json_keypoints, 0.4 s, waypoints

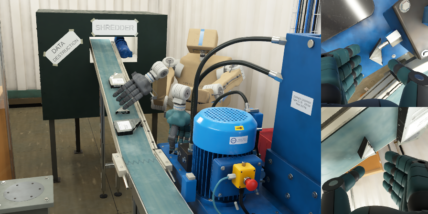R 719 -208 211, 52 -59 -62, 84 48 25, 48, tips 0 -39 181, 43 35 184, 14 35 184, -14 35 184, -43 35 184. L 775 150 56, 4 -5 -100, 99 15 3, 68, tips 0 48 180, 43 -45 184, 14 -45 184, -14 -45 184, -43 -45 184. Camera 2260 835 742, -85 -44 -29, -47 88 3
{"right": {"points": [656.5, -137.5, 285.2, 690.4, -225.0, 202.8, 747.8, -191.8, 219.6], "thumb": [0.0, -38.8, 180.6], "index": [42.7, 35.4, 183.8], "middle": [14.2, 35.4, 183.8], "ring": [-14.2, 35.4, 183.8], "little": [-42.7, 35.4, 183.8]}, "left": {"points": [770.5, 156.4, 175.8, 818.4, 157.0, 57.3, 731.3, 143.7, 54.8], "thumb": [0.0, 48.5, 180.2], "index": [42.7, -45.4, 183.7], "middle": [14.2, -45.4, 183.7], "ring": [-14.2, -45.4, 183.7], "little": [-42.7, -45.4, 183.7]}}

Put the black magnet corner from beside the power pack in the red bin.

{"right": {"points": [656.5, -137.5, 285.1, 690.4, -224.9, 202.8, 747.7, -191.8, 219.6], "thumb": [0.0, -38.4, 180.6], "index": [42.7, 35.8, 183.8], "middle": [14.2, 35.3, 183.8], "ring": [-14.2, 35.8, 183.8], "little": [-42.7, 35.3, 183.8]}, "left": {"points": [767.5, 158.1, 169.0, 813.7, 158.5, 50.4, 730.0, 145.7, 48.0], "thumb": [0.0, 46.6, 180.2], "index": [42.7, -43.9, 183.7], "middle": [14.2, -43.9, 183.7], "ring": [-14.2, -43.9, 183.7], "little": [-42.7, -43.9, 183.7]}}
